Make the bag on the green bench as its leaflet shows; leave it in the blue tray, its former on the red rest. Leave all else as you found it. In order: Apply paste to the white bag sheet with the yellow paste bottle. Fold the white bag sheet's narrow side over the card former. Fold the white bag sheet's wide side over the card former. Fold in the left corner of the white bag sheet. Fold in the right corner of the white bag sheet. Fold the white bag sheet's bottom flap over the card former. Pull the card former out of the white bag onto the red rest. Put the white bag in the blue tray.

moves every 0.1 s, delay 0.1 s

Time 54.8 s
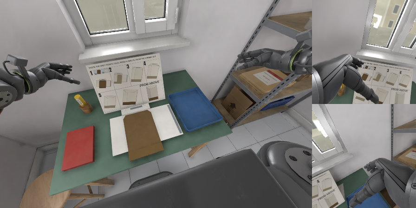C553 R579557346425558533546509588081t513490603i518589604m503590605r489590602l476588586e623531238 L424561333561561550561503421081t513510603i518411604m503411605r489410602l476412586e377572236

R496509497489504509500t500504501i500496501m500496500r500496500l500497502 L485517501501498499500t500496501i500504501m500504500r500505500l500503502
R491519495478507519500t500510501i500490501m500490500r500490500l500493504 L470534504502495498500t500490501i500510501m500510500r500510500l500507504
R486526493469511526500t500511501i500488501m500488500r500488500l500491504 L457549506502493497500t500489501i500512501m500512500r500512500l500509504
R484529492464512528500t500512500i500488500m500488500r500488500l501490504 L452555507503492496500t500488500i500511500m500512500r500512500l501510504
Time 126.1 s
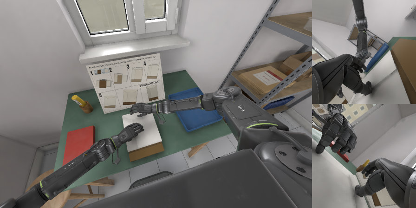C553 R469641341432573509427433493037t514516603i518565605m503566605r490566602l477568592e569580317 L477643313547572552434567466036t512483600i518435605m503434605r489434602l477432592e396601231

Rt495477498
Rt496480499 Lt503515501
Rt496482499 Lt503516501
Rt496484499
Rt496485499 Lt503515501
R502504501 Lt503516501
Rt496485500
hold
hold
Lt503515501
Lt503516502
Lt503515501
Lt503516501
Lt503516501
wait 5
Lt503515501
Lt503516501
Rt497485500
hold
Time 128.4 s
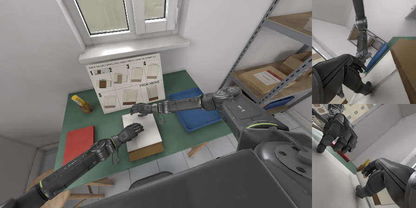C553 R469642340432573509426433493036t513517601i518565605m503566605r490566602l477568592e569580317 L477643312547572552434567466036t512483600i518435605m503434605r489434602l477432592e396601230

hold
Rt497485501 Lt503515501
Lt503516501
hold
hold
Rt498485501
hold
hold
Lt503515501
Lt503516501
Lt503515501
hold
Lt503516501
hold
Lt503515501
hold
Lt503516501
hold
Lt503515501
Lt503516502
hold
Lt503515501
Lt503516501
hold
hold
hold
hold
hold
hold
hold
hold
hold
hold
hold
hold
hold
hold
Rt498485500
hold
hold
hold
hold
hold
hold
hold
hold
hold
hold
hold
hold
hold
hold
Rt499485501
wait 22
Rt498486500
hold
hold
hold
hold
hold
hold
hold
hold
Rt499486501
hold
hold
hold
hold
hold
hold
hold
hold
hold
hold
hold
hold
hold
hold
Rt500486501
hold
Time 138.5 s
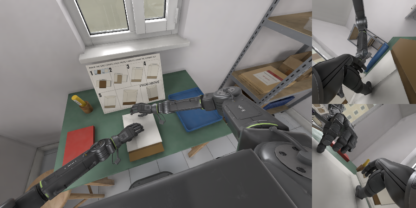C553 R469642341433573509426433493037t514517601i518565605m503566605r490566602l477568592e569580317 L477643312547572552434567466035t512482601i518435605m503434605r489434602l477432592e395601230

hold
hold
hold
hold
hold
hold
hold
hold
hold
hold
hold
hold
hold
hold
hold
hold
hold
hold
hold
hold
hold
hold
hold
hold
hold
hold
hold
hold
hold
hold
hold
hold
hold
hold
Rt500486501
hold
hold
hold
hold
hold
hold
hold
hold
hold
hold
hold
hold
hold
hold
hold
hold
hold
hold
hold
hold
hold
hold
hold
hold
hold
hold
hold
hold
hold
hold
hold
hold
hold
hold
hold
hold
hold
hold
hold
hold
hold
hold
Rt499486501
hold
hold
hold
hold
hold
hold
hold
hold
hold
hold
hold
hold
hold
hold
hold
hold
hold
hold
hold
hold
hold
hold
hold
hold
hold
hold
hold
hold
hold
hold
hold
hold
hold
hold
hold
hold
hold
hold
hold
hold
hold
hold
hold
hold
hold
hold
hold
hold
hold
hold
hold
hold
hold
hold
hold
hold
hold
hold
hold
hold
hold
hold
hold
hold
hold
hold
hold
hold
hold
hold
hold
hold
hold
hold
hold
hold
hold
hold
hold
hold
hold
hold
hold
hold
hold
hold
hold
hold
hold
hold
hold
hold
hold
hold
hold
hold
hold
Rt498486501
hold
hold
hold
hold
hold
hold
hold
hold
hold
Rt499486500
hold
hold
Rt499486501
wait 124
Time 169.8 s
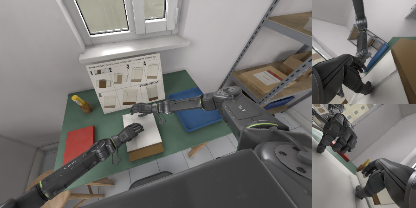C553 R469642341433573509426433493037t514516600i518565605m503566605r490566602l477568592e569580317 L476643312547572552434567466035t512482601i518435605m503434605r489434602l477432592e395601230

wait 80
Rt500486501
hold
hold
hold
hold
hold
hold
hold
hold
hold
hold
hold
hold
hold
hold
hold
hold
hold
hold
hold
hold
hold
hold
hold
hold
Rt499486500
hold
Rt499486501
hold
hold
hold
hold
hold
hold
hold
hold
hold
hold
hold
hold
hold
hold
hold
hold
hold
hold
hold
hold
hold
hold
hold
hold
hold
hold
hold
hold
hold
hold
hold
hold
hold
hold
hold
Rt498486500
hold
hold
hold
hold
hold
hold
hold
hold
hold
Rt499487501
hold
hold
hold
hold
hold
Rt499486501
hold
hold
hold
hold
hold
hold
hold
hold
hold
hold
hold
hold
hold
hold
hold
hold
hold
hold
hold
hold
hold
hold
hold
hold
hold
R495491499 L504491501
R489479497 L507479503
R484467495 L509467503
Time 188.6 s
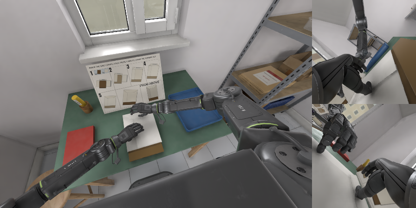C553 R469641340433574509426433493042t514511601i518565605m503566605r490566602l477568592e569579317 L477641312547572551434567466040t513487601i518435605m503434605r489434602l477432592e395600231

R484462493t499498501 L510462502t501509500
R488469494t500507502 L508470500t498495502
Rt500509502 Lt498490502
Rt500508502 Lt498489502
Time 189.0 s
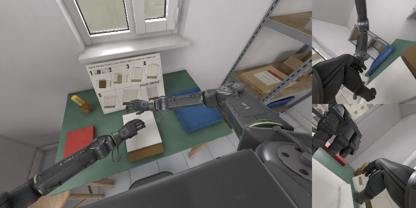C553 R464631339433573509426433492046t513507603i518565605m503566605r490566602l477568592e571575318 L480631313547572552434567466049t514496603i518435605m503434605r489434602l477432592e391596235

Lt500493501
hold
hold
Lt500499500
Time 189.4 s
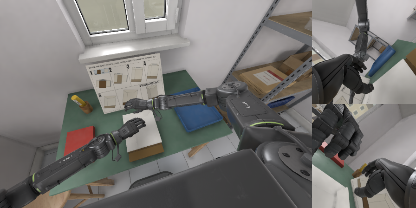C553 R464630338433573509426433492040t513513605i518565605m503566605r490566602l477568592e571575318 L480631313547572551434567466040t513487604i518435605m503434605r489434602l477432592e391595235

hold
B497500503
B486498510
B472496520
B458494529
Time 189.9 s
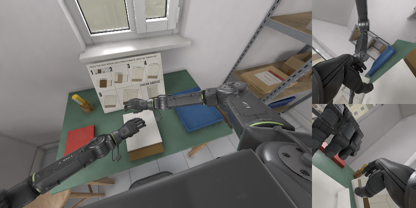C554 R464630337433573508426433493040t513513605i518565605m503566605r490566602l477568592e571575314 L480631312547572551434567466040t513487604i518435605m503434605r489434602l477432592e393595230

B448492536
B442491541
B441490542
B445491540
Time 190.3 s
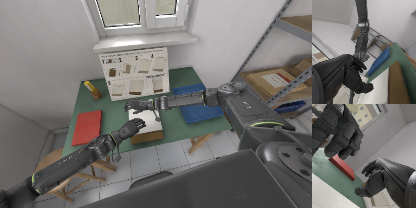C553 R464629338432573509426433492040t513513605i518565605m503566605r490566602l477568592e571575316 L480630313547572552434567466040t513487604i518435605m503434605r489434602l477432592e392596231

B452492535
B463494527
B477497516
R500501501
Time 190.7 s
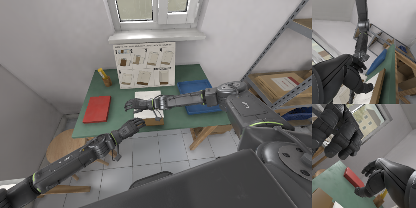C553 R464629339432573509426433492040t513513605i518565605m503566605r490566602l477568592e570575319 L480630314547572552434567466040t513487604i518435605m503434605r489434602l477432592e391596236

hold
hold
hold
L501498496
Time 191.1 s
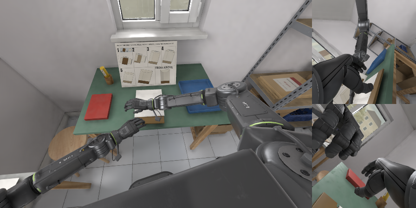C553 R464630338433573509426433493040t513513605i518565605m503566605r490566602l477568592e571575317 L480631313547572551434567466040t513487604i518435605m503434605r489434602l477432592e392595234

hold
hold
hold
hold
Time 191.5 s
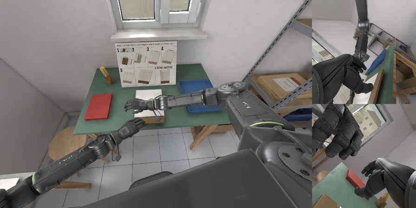C553 R464630338433573509426433492040t513513605i518565605m503566605r490566602l477568592e570575318 L480631313547572552434567466040t513487604i518435605m503434605r489434602l477432592e391595235

hold
hold
R503500506495506501500 L500500488503496495500t500496500i500504500m500504500r500504500l500502500
R505501513491512502500 L498502478505492489500t500495500i500505500m500505500r500505500l500503500
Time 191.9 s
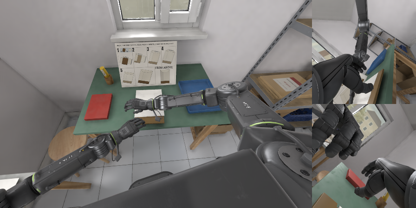C553 R464630338433573509426433492040t513513605i518565605m503566605r490566602l477568592e571575318 L480630313547572552434567466040t513487604i518435605m503434605r489434602l477432592e392596234

R507501518487516503500 L496506470507489485500m500505500r500505500
R508501520485518503500 L495511469508487484500i500501500m500501500l500504500
R508501522484519503500 L497520476509486483500t500493499i500503500m500502500
R508502524484520503500 L500528485508485483500t500499500i500501500m500501500
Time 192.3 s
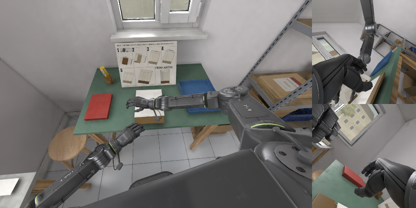C553 R466630344432573510429431514040t513513605i518565605m503566605r490566602l477568592e573580315 L480632305552560561449579465030t513482604i518439605m503439605r489439602l477436592e405608211

R507502525484520503500 L504534493508485483500t500495499i500503499m500503499
R508502525485520504500 L506536499508485483500t500502500i500499500m501500500
R507501525485519504500 L508536502507487486500
R507501525485519504500 L509533504506489488500t500503501m500499501
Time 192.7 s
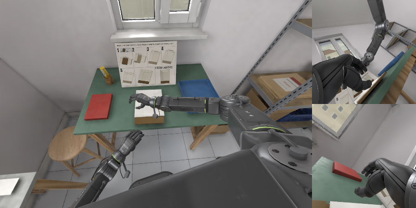C553 R468631352432572511437434540040t513513605i518565605m503566605r490566602l477568592e575588309 L480641304551545573470589467025t513479604i518441605m504441605r489439602l477438592e427616201

R506500526484519503500 L507524503
R507500526484520503500
R507500527484520503500
R509501528485520503500
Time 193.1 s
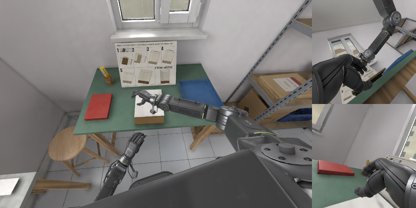C553 R469630360432572513449441562040t513513605i518565605m503566605r490566602l477568592e572599301 L482648305549537579480593469029t513481605i518440605m503440606r489439602l477438592e435619203

R509502529485520503500
R509502530485520503500
R509502530484521503500
R509501531484521503500
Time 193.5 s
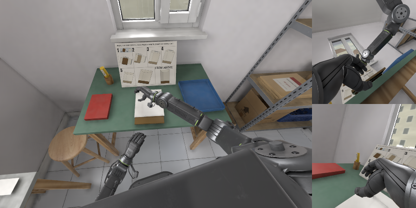C553 R472631370432572514465451580040t513513605i518565605m503566605r490566602l477568592e563608293 L482648305549538579480593468029t513481605i518440605m503440606r489439602l477438592e436619203

R508501531484521503500
R508501531484520503500
R508501531484520503500
R508501532485520503500e468496508
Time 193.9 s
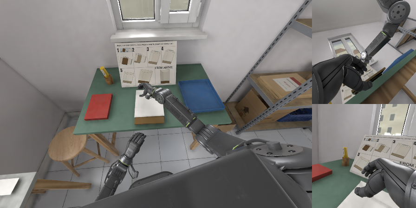C553 R475631379433572516485466593040t513513605i518565605m503566605r490566602l477568592e551611291 L482648305549538579480593468029t513481605i518440605m503440606r489439602l477438592e436619203

R508502532485520502500e473491513 L501500499
R508504532485520502500e478487518
R507513527488516502500e485485520
R506523522491512502500e489486518
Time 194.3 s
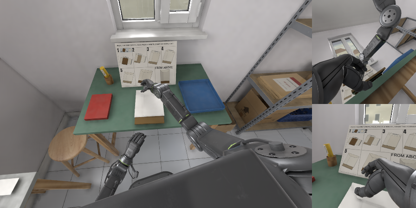C553 R477633389434573517506482598040t513513605i518565605m503566605r490566602l477568592e544607296 L483648305549538579480593468029t513481605i518440605m503440606r489439602l477438592e436619203

R505530514e491489513
R503530506498504500500e492494506
R502522495e497503496
R502512485e503510488
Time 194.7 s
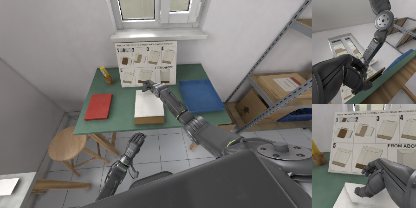C553 R478642394434573518514488598040t513513605i518565605m503566605r490566602l477568592e542605298 L483649305549538579480593468029t513481605i518440605m503440606r489439602l477438592e436619202

R502505477 L500499499
R503501474
R503500473
R503500473e512513480
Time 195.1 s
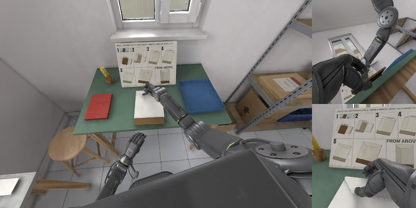C553 R479644388435573519515488598040t513513605i518565605m503566605r490566602l477568592e545610292 L483648305549538579480593468029t513481605i518440605m503440606r489439602l477438592e436619203

R502500473e516511483
R502500474e518508486
R501501480e515504492
R500503488e511501498
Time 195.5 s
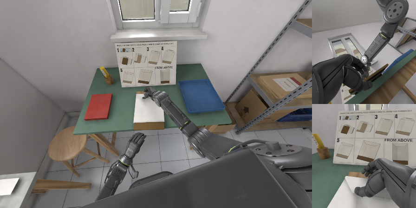C553 R480644380435573519515488598039t513514605i518565605m503566605r490566602l477568592e550613287 L483648305549538579480593468029t513481605i518440605m503440606r489439602l477438592e436619203

Rt499499500
R500503497
Rr500499500
Rt497497500l499498500
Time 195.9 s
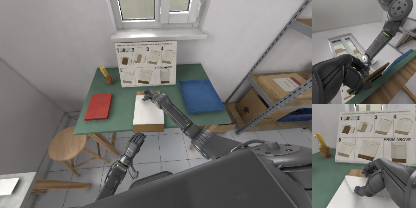C553 R480644378434573519515488598038t515515604i518565605m503566605r490567602l477569592e551613287 L482648305549538579480593468029t513481605i518440605m503440606r489439602l477438592e436619203

hold
Rt496496500
hold
Rt495496500r500498499 L500500501
L497500507
Rt494495500l500498500 L494500514
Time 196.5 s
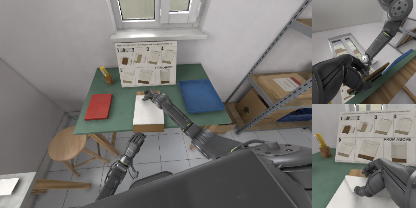C553 R480644378434573519514488598039t515515604i518565605m503566605r490566602l477568592e552613287 L482648305549538579480593468029t513481605i518440605m503440606r489439602l477438592e436619203

L492500520500501500500
Rr500499500 L492499523
Rt494495500l499498500 L494499524500502500500
Rt493495500 L497499524
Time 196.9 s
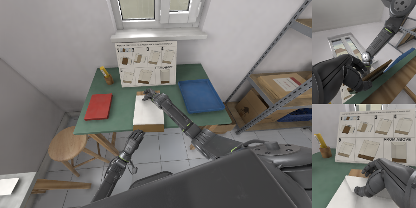C553 R480644378434573519514488598039t514514604i518565605m503566605r490566602l477567592e552613287 L480648311550537578480593469029t513481605i518440605m503440606r489439602l477438592e434620210

Rr500499501 L498499524500502500500
L499499522
Rt493495500 L500499516
Rl500499501 L500499509
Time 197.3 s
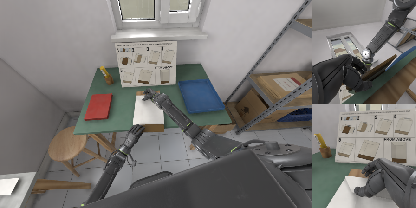C553 R480644378434573519514488598040t514514604i518565605m503566605r490565603l476567591e552613287 L480648319551537577479593469029t513481605i518440605m503440606r489439602l477438592e433621216

Rt492495500r500500499
hold
Rl500499500
Lt500494500i500504500m500506500r500505500l500503500
Rt492494499
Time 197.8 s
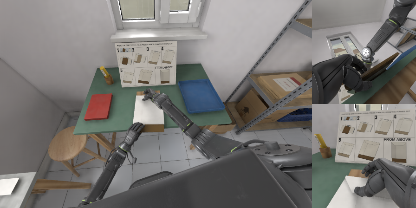C553 R480644378434573519515488598039t514514605i518565605m503566605r490566602l477567592e552613287 L480648320551538577479593469029t513481605i518440605m503440606r489439602l477438592e433621217

Rt491494499 Li500504500m500506499r500505500l500504500
Lt500495499i500505500m500506499r500505500l500504500
Lt500495500m500506500r500505500l500505500
Rl500500499 Li500505500r500505500l500506500
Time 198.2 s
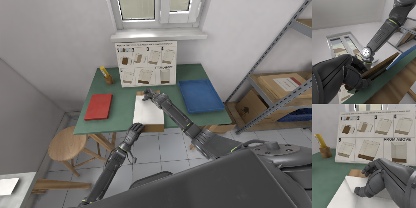C553 R480644378434573519515488598040t513514604i518565605m503566605r490566602l477567592e552613287 L480648320551538577479593469015t513474604i518446605m503448605r489446602l477443592e434621217

Lt500497500i500505500m500505500r500505500l500506499
R500503499 Lt500495500i500505500m500500499r500505500l500506499
Rt491494499 Lt499500500i500505500r500505500l500506500
Lt500493498i500503499m500504499r500505500l500506500
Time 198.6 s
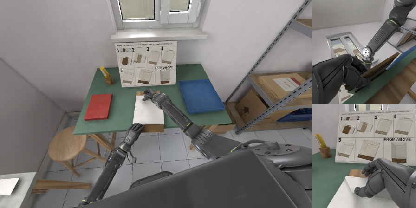C553 R480644378434573519515488598040t513513604i518565605m503566605r490566602l477567591e551613287 L480648320551537577479593469009t513471605i518450606m503450606r489452602l477450591e434621218

Rl501499501 Lt502479491i499511495m501509497r500503499
Lt505467481i499517491m501512495r501506497
Rt491494500l500500501 Lt505465479i498519490m501512494r501508497
Lt505467480m500513494r501507497
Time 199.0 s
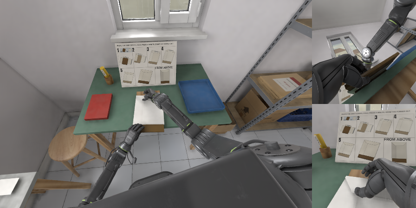C553 R480644378434573519515488598040t513513604i518565605m503566605r490566602l478567592e551613287 L480648321551537578479593470004t514468604i521452605m504451605r489453602l477455592e434621218

hold
Lr501507497
Li495518491
Rt490494499
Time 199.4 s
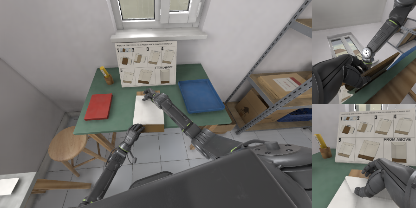C553 R480644378434573519515488598040t513513605i518565605m503566605r490566602l477568592e551613287 L480648321552536578480593470004t514468603i521452604m502452605r489454602l477455592e434621218

hold
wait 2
L499501500498500500500
hold
Lt504468481r502508496
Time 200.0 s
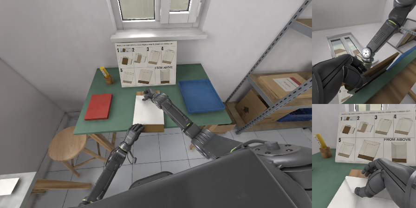C553 R480644378434573519515488598040t513513604i518565605m503566605r490566602l477568592e551613288 L480648321552536577479593470004t513468603i518452604m502451605r489453603l477455592e434621218

hold
hold
L501501490
L501501479
L501500465
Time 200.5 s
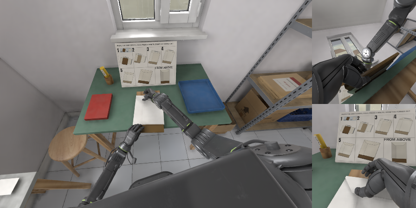C553 R480644378434573519515488598040t513513604i518565605m503566605r490566602l477568592e551613287 L480648318552536577479593470004t513468603i518452605m502451605r489453602l477455592e433621216

R500504498500500499500 L501500454
L502500447499500500500
L502500443501500499500
L502500441503500498500
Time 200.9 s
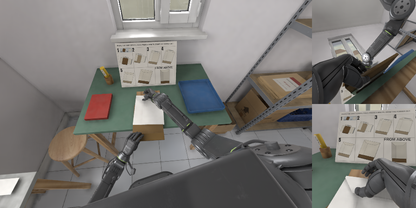C553 R480644378434573519515488598040t513514604i518565605m503566605r490566602l477568592e551613288 L480648304551536578480593471004t513468603i518452605m502451605r489453602l477455592e433618203

L502501440504500496500
L502501439505500495500e507486460
L502501439506501495500e507485463
L502500439506501495500
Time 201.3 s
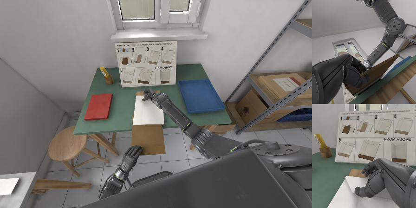C553 R480644378434573518515488598040t512514604i518565605m503566605r490566602l477568592e551613288 L480648286553529580484596476003t513468603i518452604m502452605r489454602l477455592e434614190

L502500440507501495500
L502500440507500495500
L500497443507500495500
L492485455507500495500t504469482l501502499
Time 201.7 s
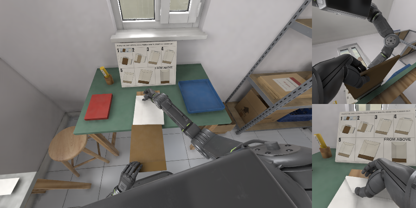C553 R480644378434573519515488598040t512514604i518565605m503566605r490566602l477568592e551613288 L480648267554521581488598483003t513468603i518453604m502452605r489454602l477455592e435609181

L483471469506500495500
Rt491494499 L475460482
L471454490
L469451494502500498500t500472484i499523489l500499500
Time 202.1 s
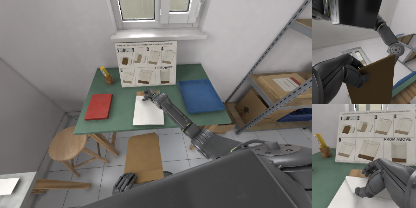C553 R480644378434573519515488598040t512513604i518565605m503566605r490566602l477568592e551613288 L474638260555516582491599487000t516464602i517449606m502454605r490458601l478457591e430602174

Rt492494500 L469449495t499475486i499525488
L469448496
L471451497
L479463498
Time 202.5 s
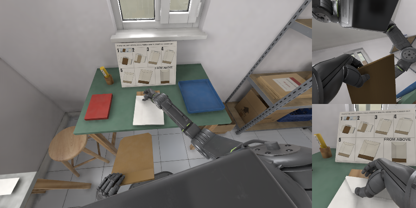C553 R480644378434573519515488598040t512513605i518565605m503566605r490566602l477568592e551613288 L464623258555515582492599487000t516464602i517449606m502454605r490458600l478456591e420592168

R501504500 L488478499t497475486i499525487
hold
hold
hold
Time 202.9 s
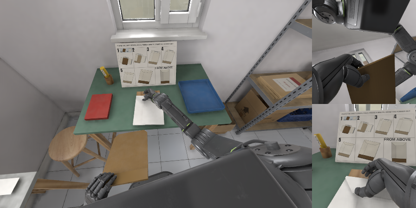C553 R480644378434573518515488598040t512513605i518565605m503566605r490566602l477568592e551613288 L461618258555514582492599488000t516464602i517449606m502454605r490458601l478456591e418589166

hold
Rt492495499
hold
Lt496475486i499525487m502511494r500503499
Rt493495499
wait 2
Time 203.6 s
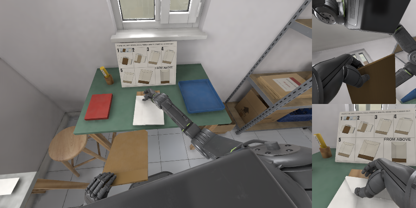C553 R480644378434573519515488598041t512513604i518565605m503566605r490566602l477568592e551613288 L461617258555514582493599488001t515464602i517449606m503454605r490457601l478456591e418589166

R500501499t493496500 L488497499t496475487m501511494r501505498
R500499498 L474494499
R501499491 L458491502
R502499483t493497500 L448489509501499500500
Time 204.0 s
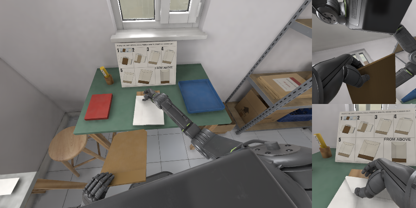C553 R480644378434573518515488598041t512512604i518565605m503566605r490566602l477568592e551613287 L456616258555514582493599488001t515465603i517450605m504453605r490458601l478456591e414586166

R503500476 L446490522t495474485m500510494
R503501475t496497500 L448492537
R502501481 L453495549501498499500
R501499489t501499500 L457497557
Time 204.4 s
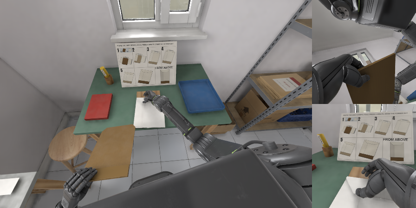C553 R480644371435573519515488598042t508512604i518565605m503566605r490566602l477568592e554616281 L440614265555513582492599489001t514465603i517450605m505453605r490457602l478456591e407587172

R500488496501498501500 L460498561501497499500
R500477500503497501500t503502500i500497500m500498500r500498501l500499500 L462498563
R501469500507492503500t504505500i500495500m500496500r500496501l500497500 L462498563
R502470496510487505500t503505500m500496500r500495500 L462498563501498500500
